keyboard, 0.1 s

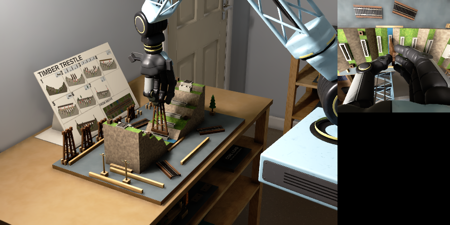R -39 652 1536, 7 99 10, 54 -12 83, 4, tips 0 -15 176, 30 10 177, 0 13 179, -30 11 178. Base. Camera 834, 0 42 91, 100 1 0

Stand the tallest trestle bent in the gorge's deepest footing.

> a1 f1 i1 q1 x4
